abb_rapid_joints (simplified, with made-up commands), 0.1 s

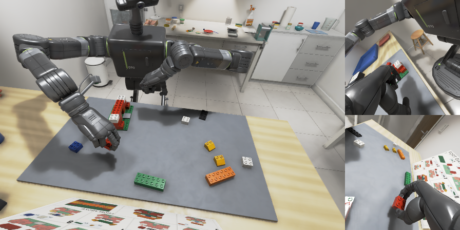R joints 120 22 -103 71 119 -54 -20, 632 -22 83, 0 0 -100, 46 89 0, 27, tips 15 26 124, 24 68 125, 7 69 125, -10 43 56, -22 42 51. L joints 115 54 -82 120 124 -69 -32, 378 108 106, 0 -1 -100, 14 99 -1, 30, tips 16 -15 110, 16 -76 108, 6 -43 74, -10 -40 66, -21 -39 59. Torso joints 145. Base. Camera 964 172 525, -74 3 -68, -1 100 5
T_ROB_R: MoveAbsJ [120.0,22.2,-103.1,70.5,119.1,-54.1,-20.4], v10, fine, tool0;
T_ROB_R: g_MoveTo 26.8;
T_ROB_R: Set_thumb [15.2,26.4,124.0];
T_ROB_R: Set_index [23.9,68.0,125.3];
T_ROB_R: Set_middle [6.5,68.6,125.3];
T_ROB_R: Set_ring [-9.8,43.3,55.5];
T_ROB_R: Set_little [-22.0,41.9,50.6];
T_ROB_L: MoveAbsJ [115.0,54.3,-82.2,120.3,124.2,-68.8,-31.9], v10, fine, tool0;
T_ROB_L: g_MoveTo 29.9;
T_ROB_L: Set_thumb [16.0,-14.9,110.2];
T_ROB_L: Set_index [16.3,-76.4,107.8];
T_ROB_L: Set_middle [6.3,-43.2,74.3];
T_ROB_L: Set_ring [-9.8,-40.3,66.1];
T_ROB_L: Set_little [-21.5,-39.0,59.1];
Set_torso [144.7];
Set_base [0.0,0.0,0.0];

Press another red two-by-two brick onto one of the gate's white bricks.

T_ROB_R: MoveAbsJ [121.3,25.3,-101.1,75.7,120.9,-56.8,-23.9], v300, fine, tool0;
T_ROB_R: g_MoveTo 11.5;
T_ROB_R: Set_thumb [17.2,42.4,120.0];
T_ROB_R: Set_index [22.9,60.0,123.3];
T_ROB_R: Set_middle [6.2,62.6,123.3];
T_ROB_R: Set_ring [-9.9,43.6,55.4];
T_ROB_R: Set_little [-21.6,41.9,50.6];
T_ROB_L: MoveAbsJ [112.1,62.2,-81.0,118.1,127.6,-75.6,-44.2], v400, fine, tool0;
T_ROB_L: g_MoveTo 21.5;
T_ROB_L: Set_thumb [16.0,-20.9,113.2];
T_ROB_L: Set_index [17.3,-67.5,104.8];
T_ROB_L: Set_middle [6.3,-43.2,72.3];
T_ROB_L: Set_ring [-9.8,-40.3,64.1];
T_ROB_L: Set_little [-21.5,-39.0,58.1];
